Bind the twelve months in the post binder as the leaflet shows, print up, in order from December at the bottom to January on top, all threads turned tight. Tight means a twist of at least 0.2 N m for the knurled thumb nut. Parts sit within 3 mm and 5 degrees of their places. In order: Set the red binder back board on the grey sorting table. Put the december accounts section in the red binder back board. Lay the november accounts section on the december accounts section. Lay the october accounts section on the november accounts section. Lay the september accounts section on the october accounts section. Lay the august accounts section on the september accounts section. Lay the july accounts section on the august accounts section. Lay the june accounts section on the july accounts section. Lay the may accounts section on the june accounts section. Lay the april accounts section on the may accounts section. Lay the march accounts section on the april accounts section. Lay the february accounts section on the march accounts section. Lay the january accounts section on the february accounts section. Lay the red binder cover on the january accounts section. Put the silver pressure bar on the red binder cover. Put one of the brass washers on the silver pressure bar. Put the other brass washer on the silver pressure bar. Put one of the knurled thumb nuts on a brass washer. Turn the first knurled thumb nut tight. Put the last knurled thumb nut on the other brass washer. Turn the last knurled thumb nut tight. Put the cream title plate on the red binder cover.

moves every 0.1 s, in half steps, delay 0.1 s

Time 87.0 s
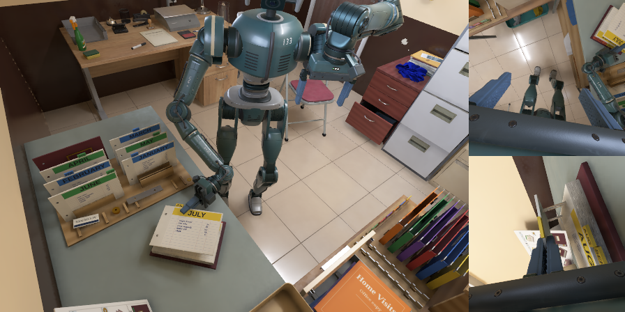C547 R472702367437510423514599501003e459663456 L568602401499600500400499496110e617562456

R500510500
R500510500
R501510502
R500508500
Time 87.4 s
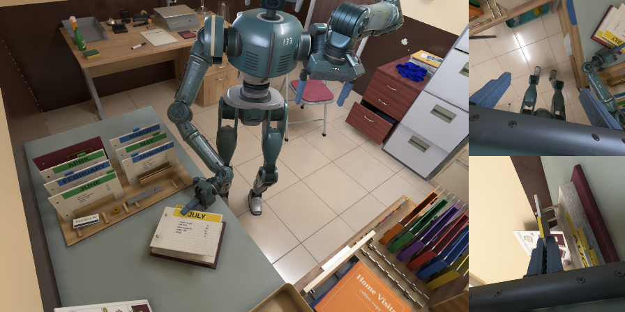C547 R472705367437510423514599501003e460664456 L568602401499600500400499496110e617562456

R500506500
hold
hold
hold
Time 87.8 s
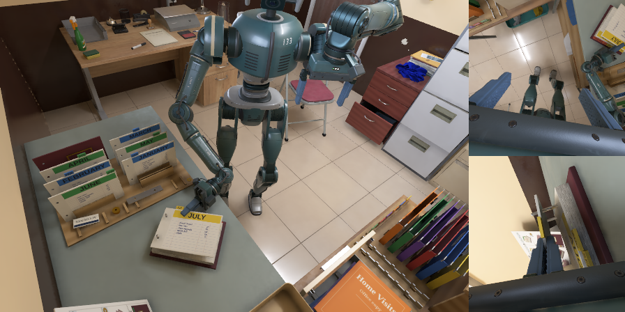C547 R472706367437510423514599501003e461664456 L568602401499600500400499496110e617562456

R500500500500500500540
hold
hold
hold
hold
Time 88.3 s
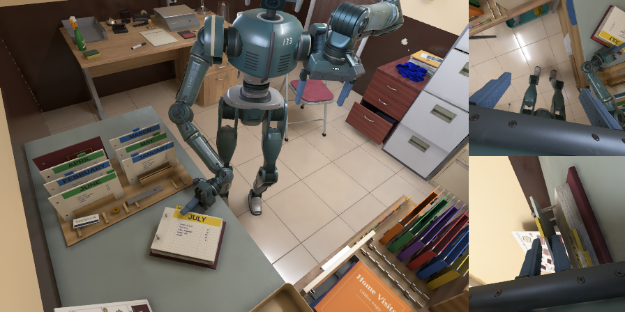C547 R472706367437510423514599501022e461664456 L568602401499600500400499496110e617562456

hold
hold
hold
R513498509
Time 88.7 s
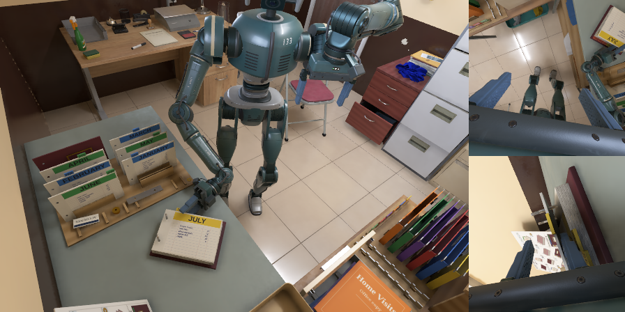C547 R472706367437510423514599501043e461664456 L568602401499600500400499496110e617562456

R536496523
R554496535
R564494542e521510500
R548488530509500504500
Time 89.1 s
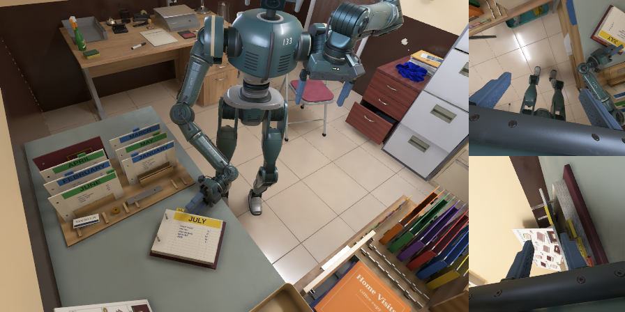C547 R479706372437510423514599501043e463665457 L568602401499600500400499496110e617562456

R514478506527498507500
R476468482543494511477
R450462464553490512500
R431458455560486512500
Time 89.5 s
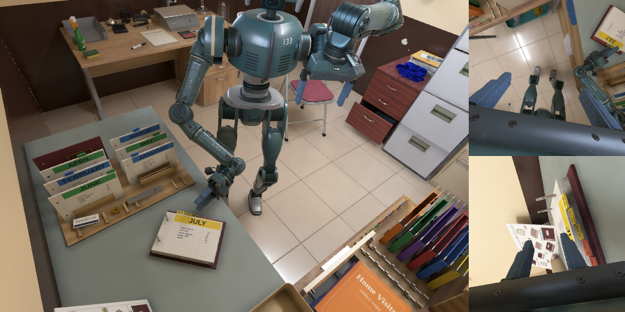C547 R483701374438520424509598519042e460663455 L568602401499600500400499496110e617562456

R417456455562484512500
R403456459559480510500e426424494
R392456464557478509500
R385460475554476508500
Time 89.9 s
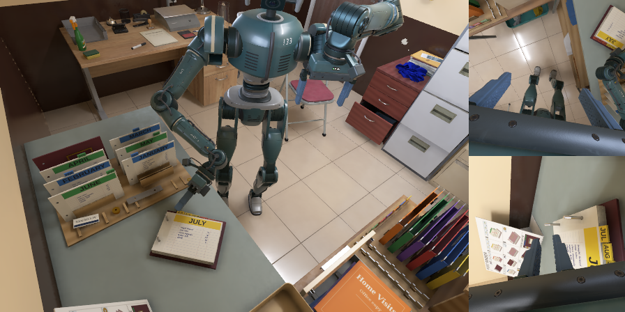C547 R466692365444547432496581559020e444649453 L568602401499600500400499496110e617562456

R381462482550476507500
R377464491546474508500
R377466500543474506500
R376468508539476506500
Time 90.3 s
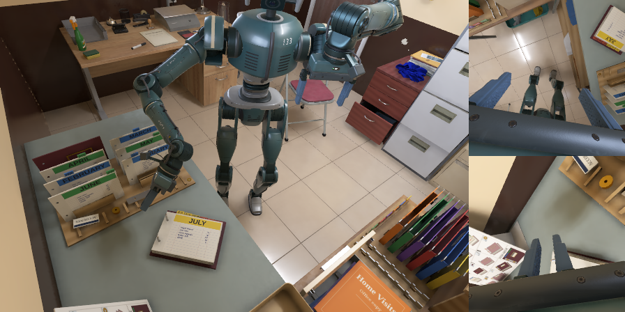C547 R441684361451567444479554582020e432635456 L568602401499600500400499496110e617562456

R376472517537476506500
R376476523535476507500
R373476530533476507500
R379480536531476508500
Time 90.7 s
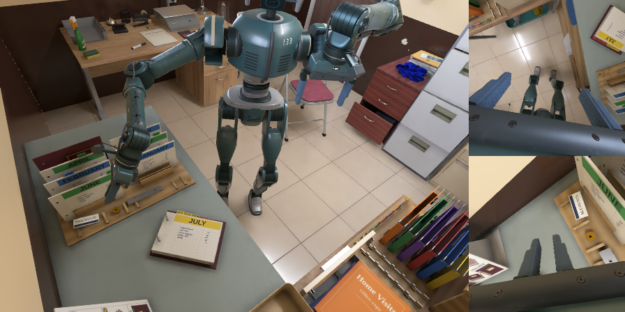C547 R414677363457579456462529588020e425627461 L568602401499600500400499496110e617562456

R387486540529476506500e485474515
R403494540527478507500
R426502533525478507500
R453508524519482507500
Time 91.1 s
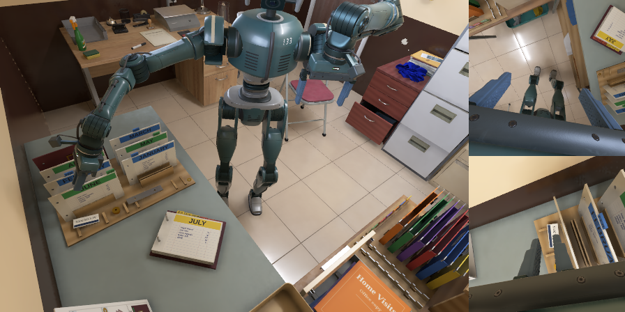C547 R390674371460585466447509584020e422622464 L568602401499600500400499496110e617562456

hold
R495502504502498501500
R500500500
hold
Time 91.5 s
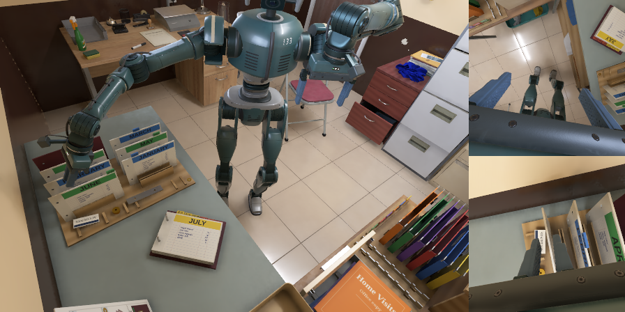C547 R383675374460587470440500580020e422622464 L568602401499600500400499496110e617562456

R500510500
R498532501
R498548501499500498500
R500550500
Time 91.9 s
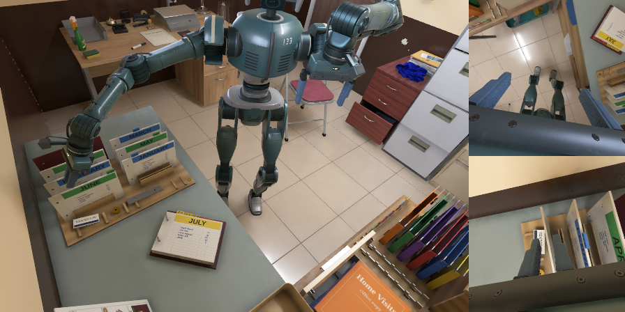C547 R383678374460587470440500580020e422623464 L568602401499600500400499496110e617562456

R500542500
R502536499
R500524500498500501480
hold
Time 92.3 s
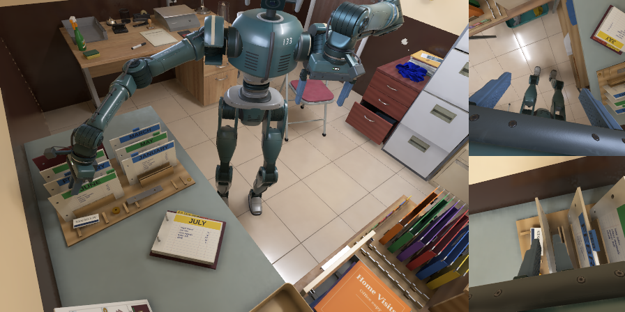C547 R383687374461587470440501580020e424627462 L568602401499600500400499496110e617562456

hold
hold
hold
hold
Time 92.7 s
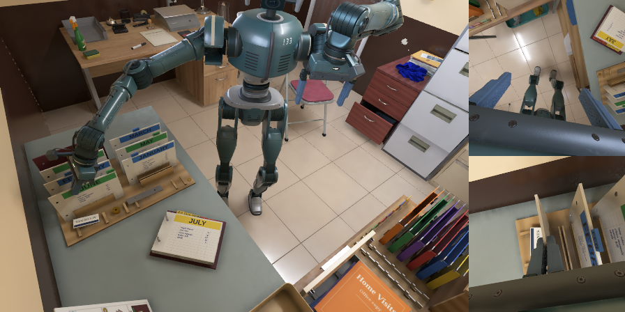C547 R383689374461587469440501580004e424627463 L568602401499600500400499496110e617562456

R502492499
R502480499
R500466500
R500456500
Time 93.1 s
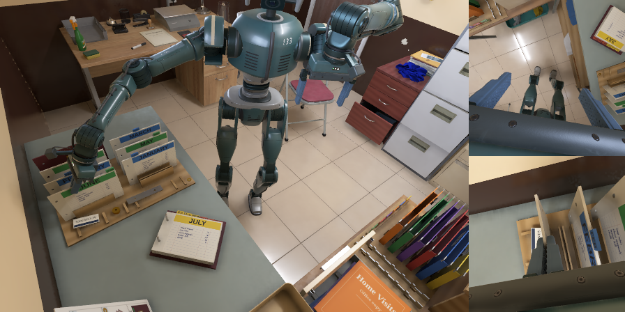C547 R383686374460586469440501580003e423627463 L568602401499600500400499496110e617562456

R500444500
R500432500
R500412500
R500394500
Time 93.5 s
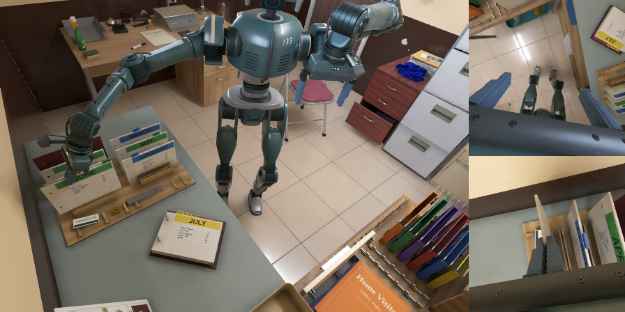C547 R383673374460586469440501580003e422623464 L568602401499600500400499496110e617562456

R500378500
R502372499e505450488 Le500500500
R523398493491506496500e498462501
R563452486475516493500
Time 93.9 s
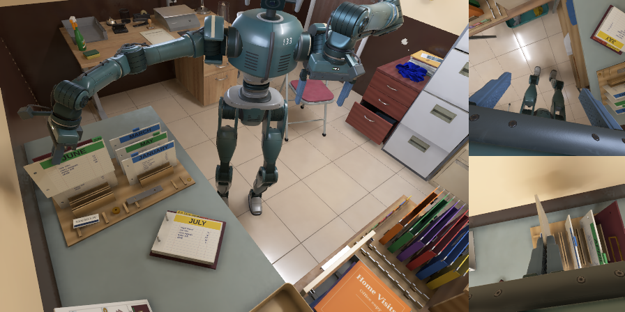C547 R384647374461586469440502580003e421614464 L568602401499600500400499496110e617562456

R596500481464522491500
R614526478464522490500
R623538480464520490500
R624544482464520490500
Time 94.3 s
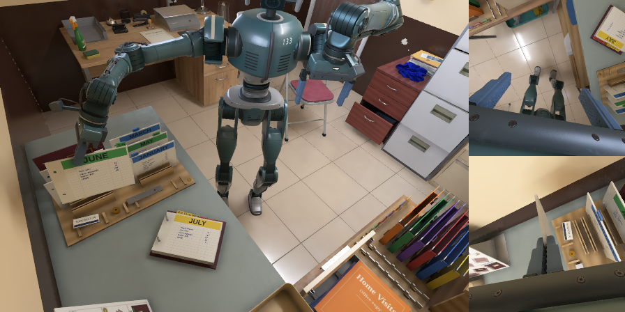C547 R404648370460579454454526585003e418615469 L568602401499600500400499496110e617562456

R620548485464520490500
R619552487461520488500
R617556488459520489500e519534478
R614558491457522487500e529542469
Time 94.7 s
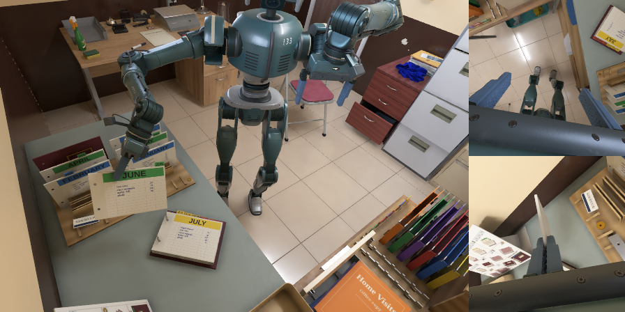C547 R430658367458567439469552580003e419622468 L568602401499600500400499496110e617562456

R612562493454522486500e538554464
R605566497451524487500e548566464
R598570499448524486500
R594574500444524485500
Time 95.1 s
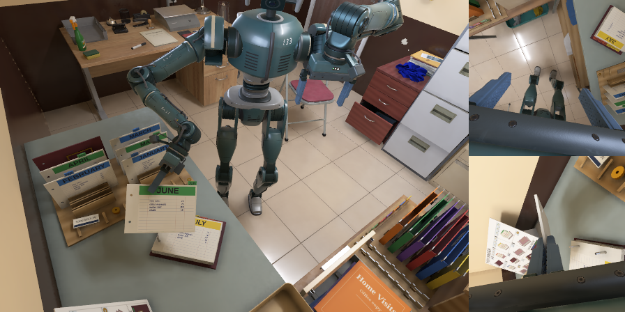C547 R453672366452549427487578561003e427633461 L568602401499600500400499496110e617562456

R578572503444524485500
R564572507446522484500
R545566506450520485500
R529556506459516487500
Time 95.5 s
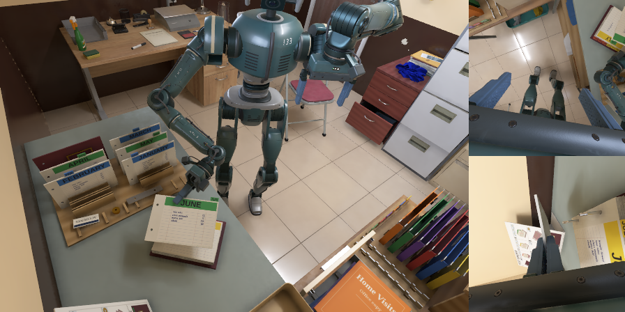C547 R469688367443524422505596526003e443651456 L568602401499600500400499496110e617562456

R516542506468512490500
R509534504475508493500
R504524501482506495500
hold
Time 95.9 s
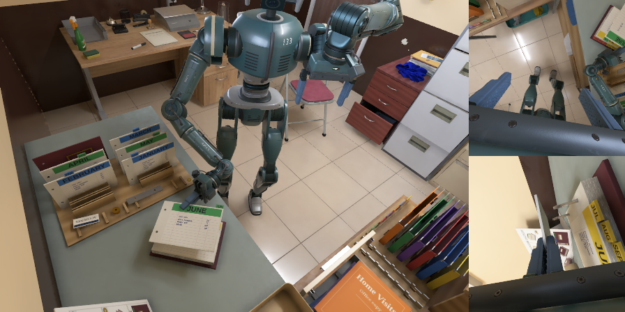C547 R472697368437511423513599503003e455661456 L568602401499600500400499496110e617562456

R500502500
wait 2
R500500500
R499504498
R499506498
